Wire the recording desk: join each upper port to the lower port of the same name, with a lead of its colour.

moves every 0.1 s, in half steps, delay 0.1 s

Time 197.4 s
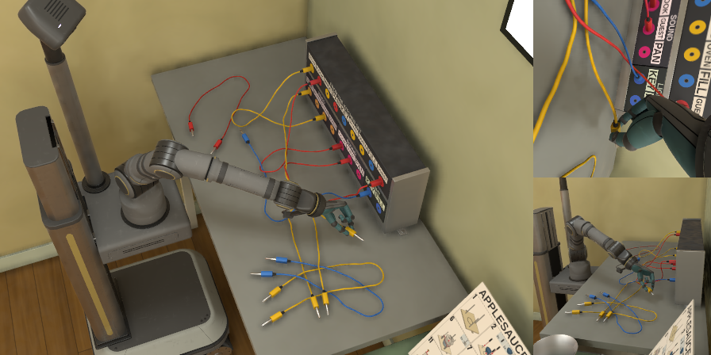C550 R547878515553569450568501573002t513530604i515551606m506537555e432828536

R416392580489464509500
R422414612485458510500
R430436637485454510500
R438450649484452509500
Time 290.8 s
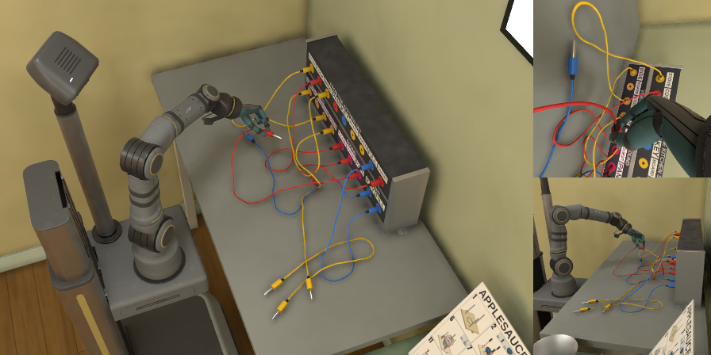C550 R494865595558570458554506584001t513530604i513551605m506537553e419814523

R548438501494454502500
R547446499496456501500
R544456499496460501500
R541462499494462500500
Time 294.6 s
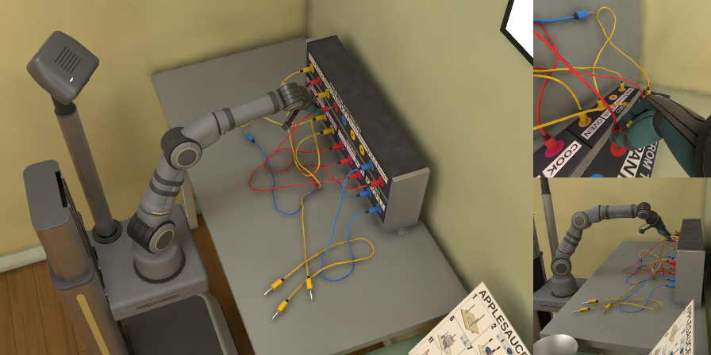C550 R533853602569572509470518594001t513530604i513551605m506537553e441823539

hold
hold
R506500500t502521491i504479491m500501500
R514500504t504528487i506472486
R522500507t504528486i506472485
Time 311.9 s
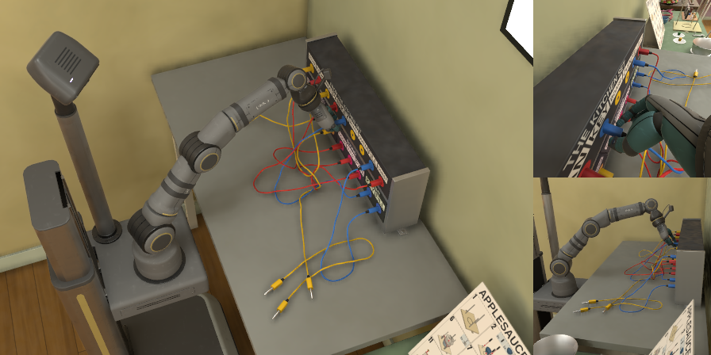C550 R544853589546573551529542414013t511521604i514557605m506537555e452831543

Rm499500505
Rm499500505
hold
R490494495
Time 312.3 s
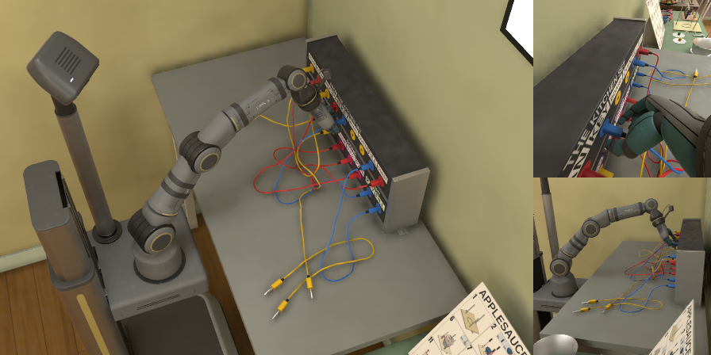C550 R544853589546573551529542414018t513518604i513561605m505536561e452831543

R477484488498498501500
R452466475492490509500
R431452457487482519500
R425460422476470531500
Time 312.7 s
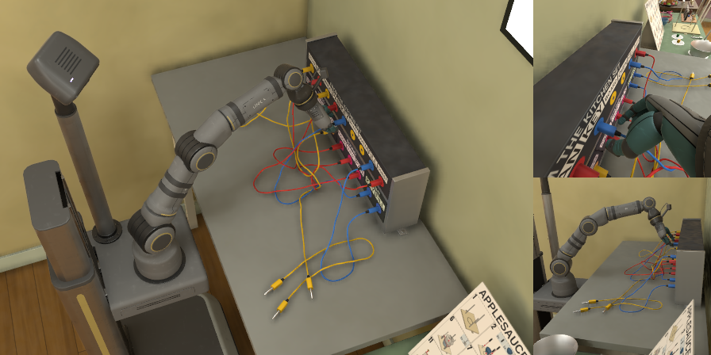C550 R540850588544574551530541414018t513518604i513561605m505536562e450829542

R430480389467462542500
R443504361460458548500
R453522348455456549500
R460532344455458549500
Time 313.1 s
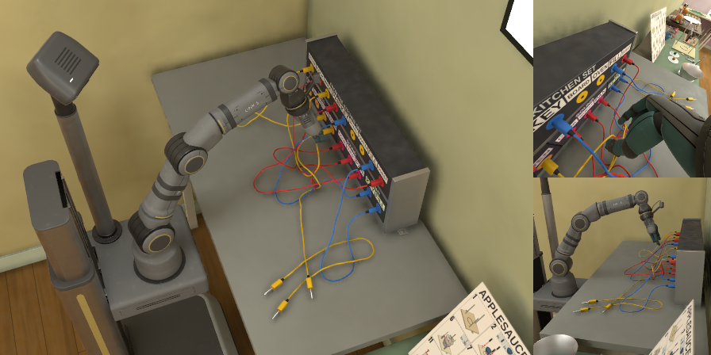C550 R529848571518588543538534414018t513518604i513561605m505536562e444823535

R463538341454458548500
R465542343453462546500
R465546343451464545500
R464550346452466542500
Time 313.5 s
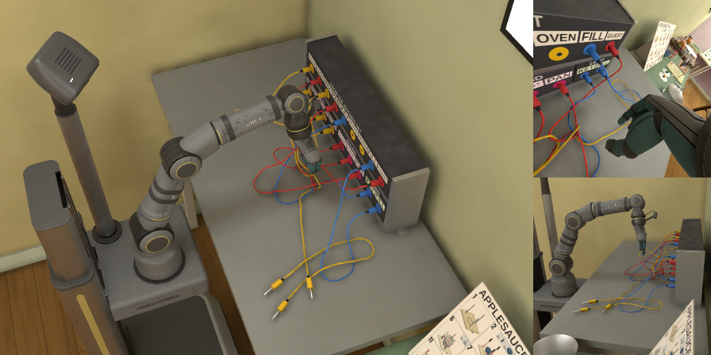C550 R522854547488597522550524417018t513518604i513561605m505536562e442820528

R464552346450468540500
R464554346450470538500
R466556347450472538500
R464560349449474536500
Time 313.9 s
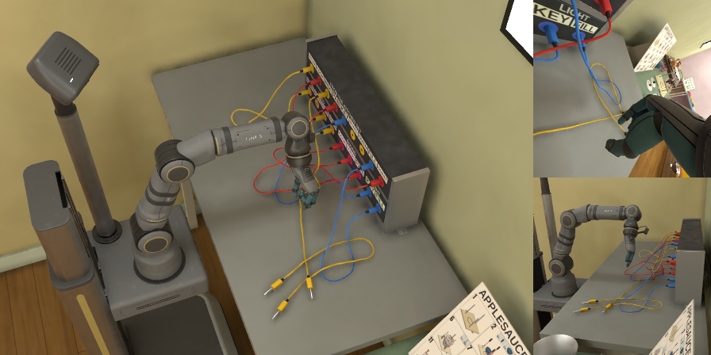C550 R516862523467594493559515421018t513518604i513561605m505536562e439818524

R465564353449474533500
R467566367452476531500
R472566384455480528500
R478560413463484521500
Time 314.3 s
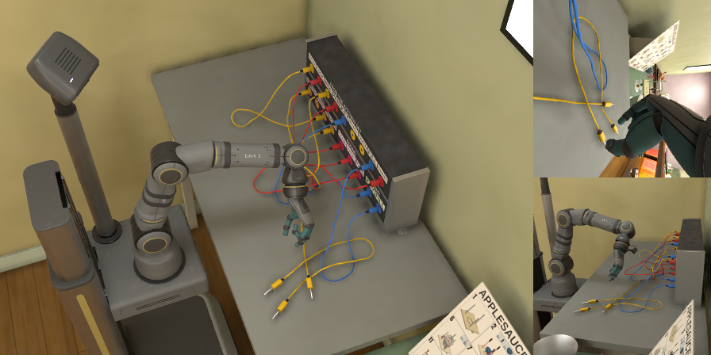C550 R510871500454582465567506426018t513518604i513561605m505536562e436817522

R485552439469488516500
R491540463479490510500
R496530480487494506500
R498520491493496504500
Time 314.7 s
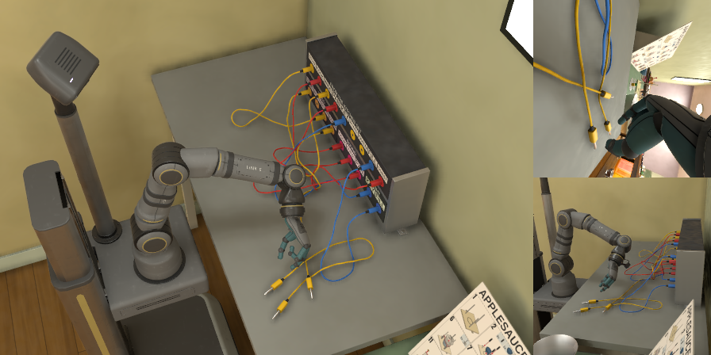C550 R507879490450570450572501431018t513518604i513561605m505536562e436817521

R500512497
hold
hold
hold
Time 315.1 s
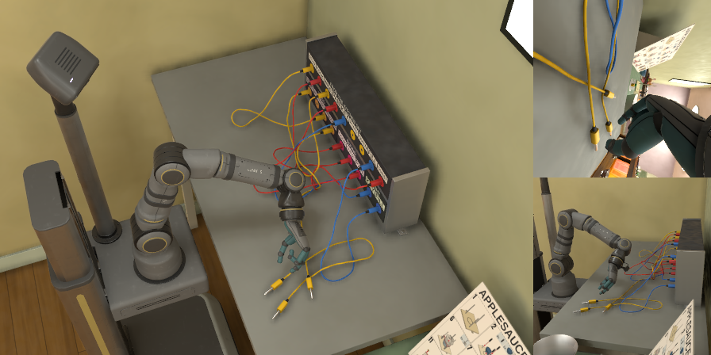C550 R507880489450568447573501431018t513518604i513561605m505536562e437817522

R493504492500502500500t500501500i500498500
R486512483500506500500t500502500
R475526468499510498500t501506500i501493499m500500499
R469540461500512497500t500501500i500498499m500501500
R474550467t500505500i500494499m500500499
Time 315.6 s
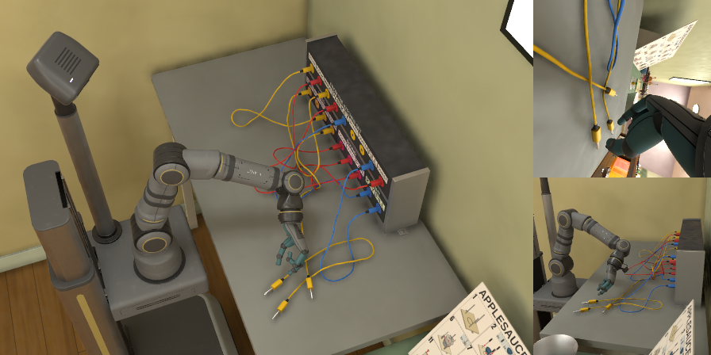C550 R505882487449569448571500430015t513520604i513558605m505536562e437817521

R483552480t499500500i499500500m500500501
R493544492t500503501i500498501
R499532498t500503501i500498501
R502518499t500504500i500497500
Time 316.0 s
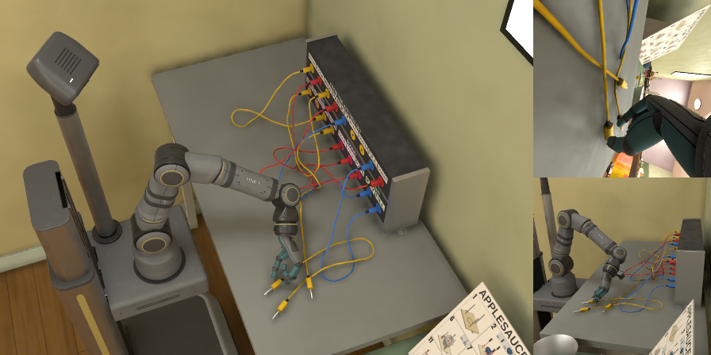C550 R502889483447569450568500427011t513522604i513556605m505536562e438818521

Rt500506500i500495500
R502504499t500506500i500495500
Rt500505500i500495500
Rt500503499i500497499
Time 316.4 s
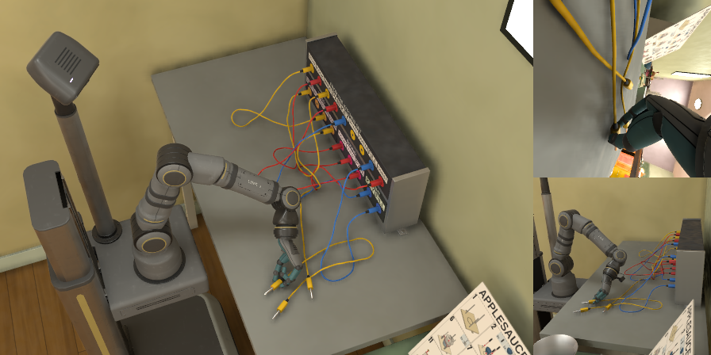C550 R502892483447569450568500427004t513527605i513552606m505536562e439818521

R500500500t501508497i501493497m500500499
Rt501513495i502488495m500500497
Rt501514495i502487495
R500498500m500500497
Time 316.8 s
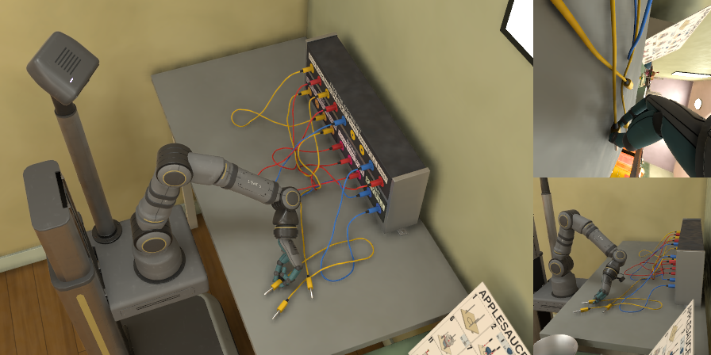C550 R502892483447569450568500427002t513529604i513550605m505537562e439818521

R500486500500498500500m500500497
R500468500501494502500
R501436504503480503500m500500497
R502410511504462505500
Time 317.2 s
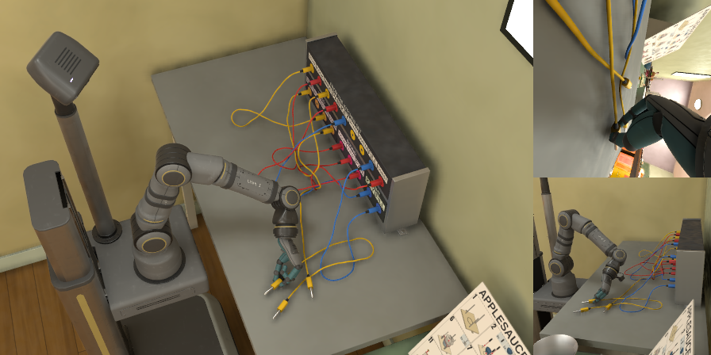C550 R502890483448569450569500428002t513529604i513550605m505537558e438818521

R506400532505444509500
R513404552505432509500m500500498
R519416574505426512500
R524426585505424512500
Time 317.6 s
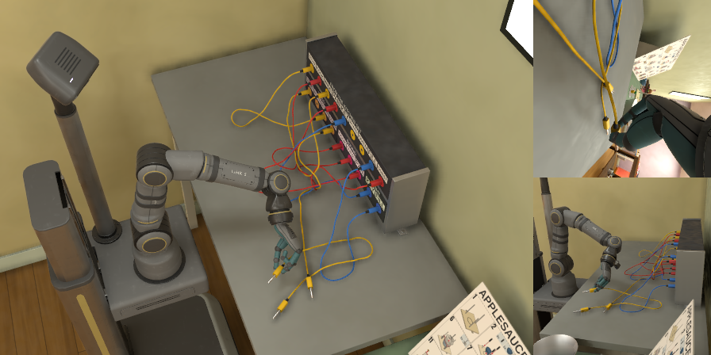C550 R503877486458569441584504446002t513529604i513550605m505537556e426814518

R526434591503422513500m500501498
R527438596503422513500
R528444597500422513500
R528446597500422513500
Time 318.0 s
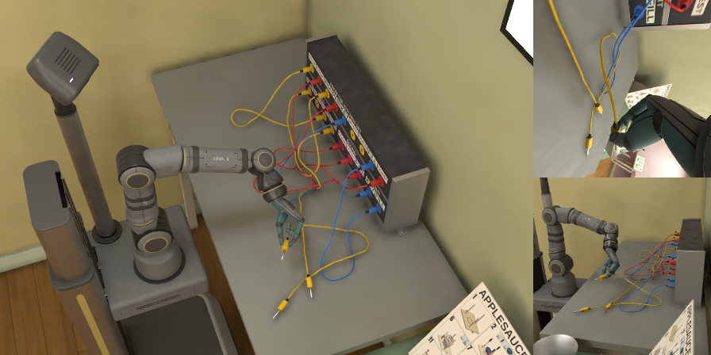C550 R507866499481569430598511484002t513529604i513550605m505538554e416814516

R528450597498422513500
R528452597498422513500
R528456597496422511500
R528460597496422511500
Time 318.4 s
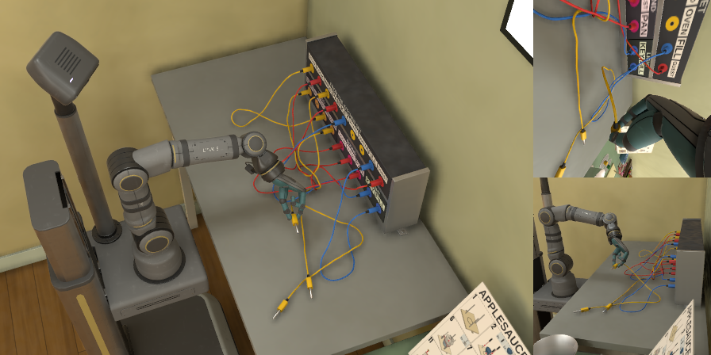C550 R512858514506568427595518524002t513529604i513550605m505538553e412814514

R528464597494422511500
R527468596494422511500
R527472593492422509500
R526476591492424509500
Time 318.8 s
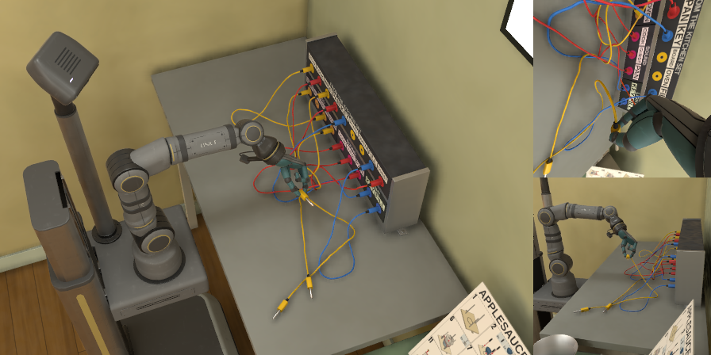C550 R517852529531567433577524559002t513529604i513550605m505538553e412814514

R526480588491426508500
R526484586490428506500
R525488584490428504500
R527490580490430504500
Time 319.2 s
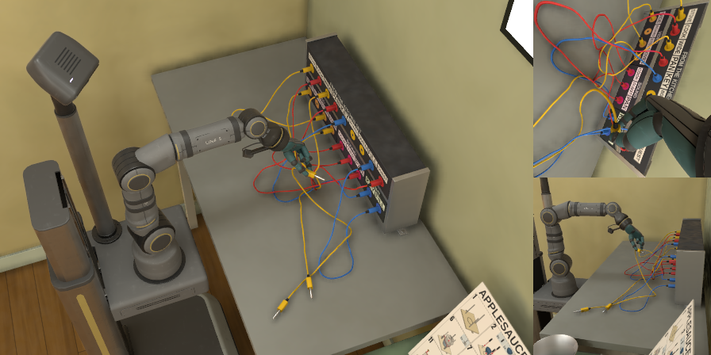C550 R522849543552567446547530583002t513529604i513550605m505538553e416814515

R527494577491432502500
R531498576491434502500
R534502573490434501500
R540506574490434501500
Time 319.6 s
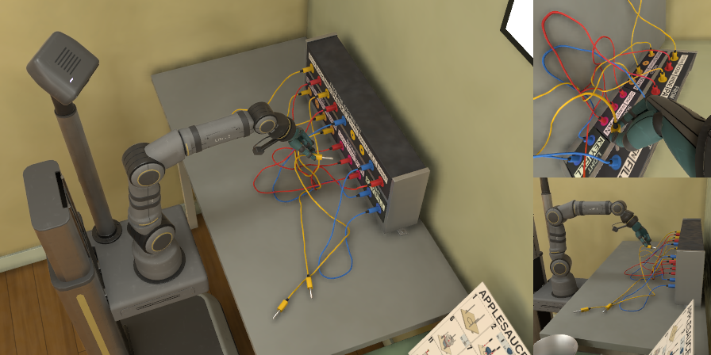C550 R526848556567565464515535592002t513529604i513550605m505538553e422814519

R545514567490438498500
R549520560492442499500
R546524545493454498500
R540524534496464498500
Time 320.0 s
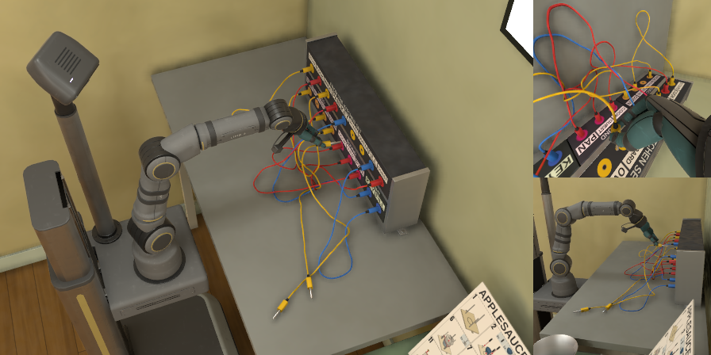C550 R533849567575564484484540590002t513529604i513550605m505538553e431816525

R531520521497478497500
R523514512499486498500
R514510507
hold
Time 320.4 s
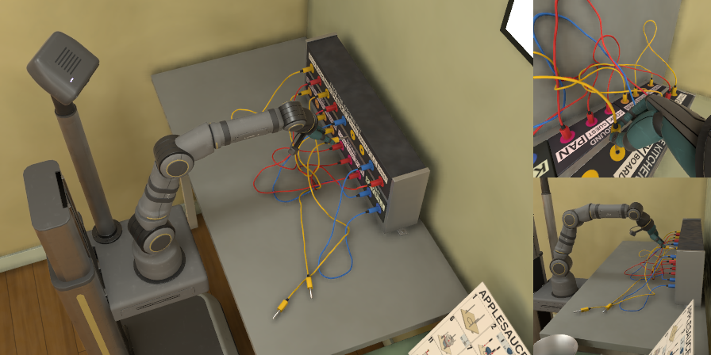C550 R538853572577563495471542586002t513529604i513550605m505538553e438819529

R504502502500498500500
R503500500
R502500499
hold
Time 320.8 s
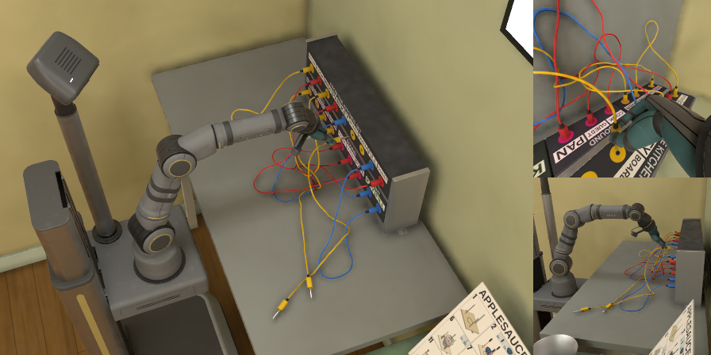C550 R539853573577563496469543585002t513529604i513550605m505538553e439819529

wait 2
R502498499
R503496500
R507494502
R510496502
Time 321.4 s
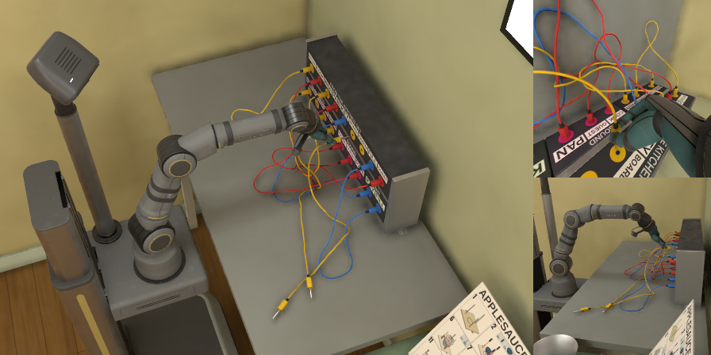C550 R539853573577563496469543585002t513529604i513550605m505538553e439819529

R513498502
R514500504
R514500504
R515498505t502513496
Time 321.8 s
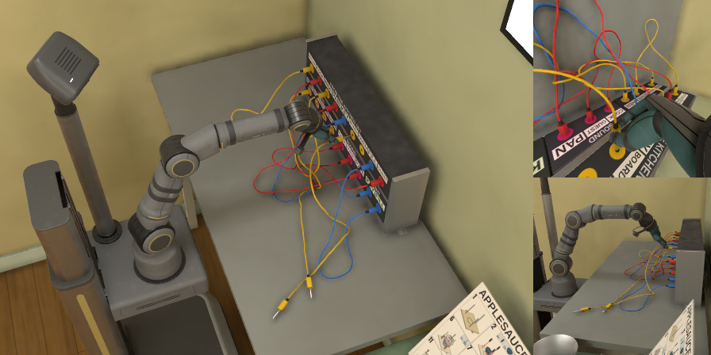C550 R541853573577563496469543585002t513529604i513550605m505538553e441820530

R514500504
R515500505
R513500502
hold
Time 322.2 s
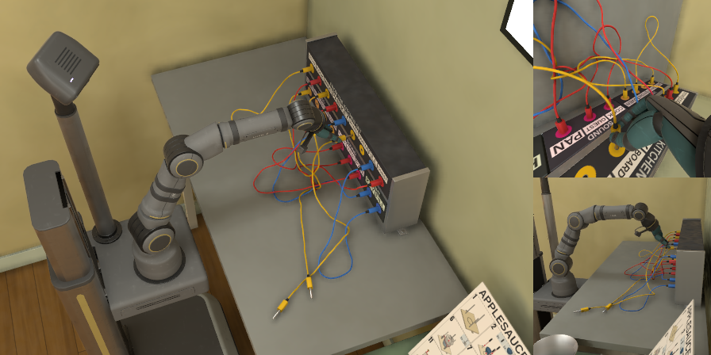C550 R543853574577563496469543585002t513529604i513550605m505538553e443821531

hold
hold
hold
R506498500t502520492i504480492
R514498504t503527487i505474487
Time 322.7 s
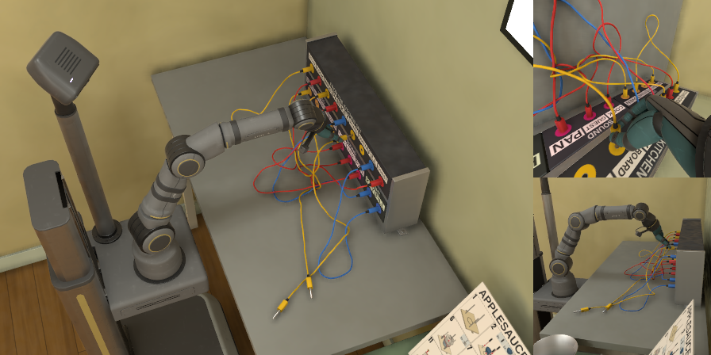C550 R544853574577563496469543585002t513529604i513550605m505538553e444822531

R523498509t503528486i505473486
R530500511
R533502511i505473486
R533502511
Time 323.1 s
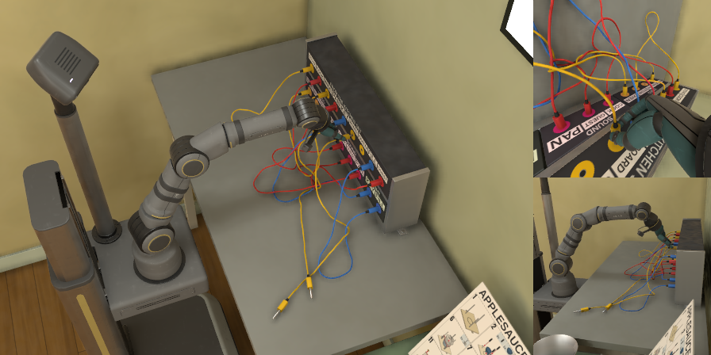C550 R547853575577563496469543585001t513530604i514550605m505538553e447823532

R532502509
R528502508
R521502506
hold
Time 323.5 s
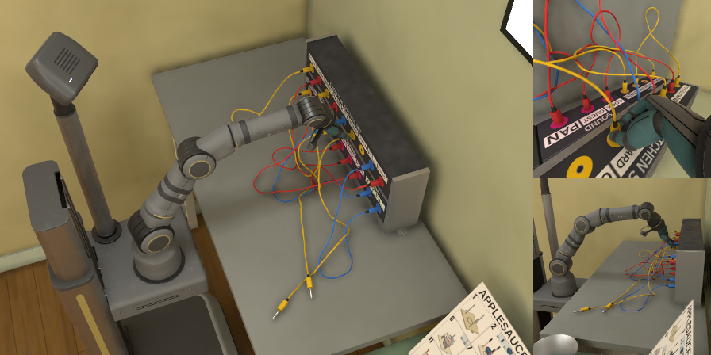C550 R549853576577564496469543585001t514530604i514550605m505538553e451826534

hold
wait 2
R504504499
R493504495
R492504494
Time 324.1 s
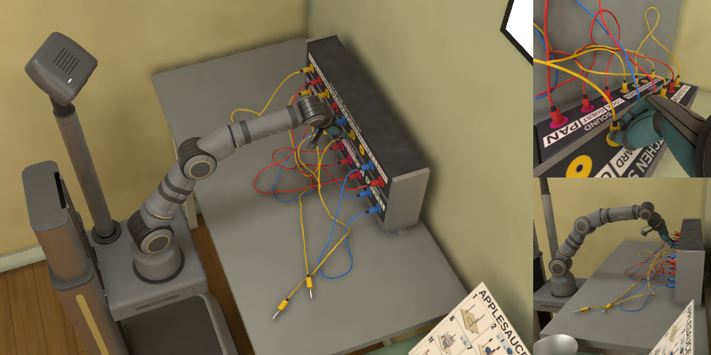C550 R549852576577564496469543585001t515530604i514550605m505538553e451827534

hold
hold
Rt505527487
hold
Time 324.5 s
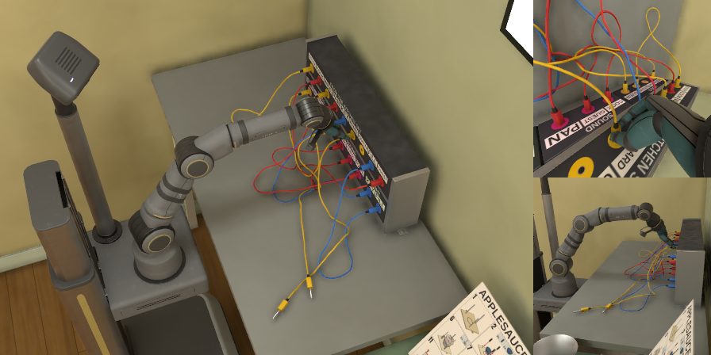C550 R549853576577563497469543585001t512530604i513550605m505538553e449825533

hold
R499500498t502515495i502485495
Rt499500500i500500501
Rt500499500i500501500
Rt500499499i500501499
Rt501499499i500502499
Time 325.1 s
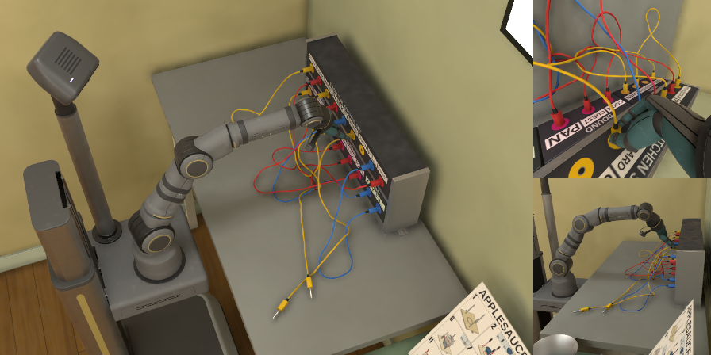C550 R548853576577563496469543585004t511528604i513552606m505538553e449825533

Rt501498500i500502500
Rt501490500i500509500m500499503
Ri500508500m500498504
Ri500505500m500499506
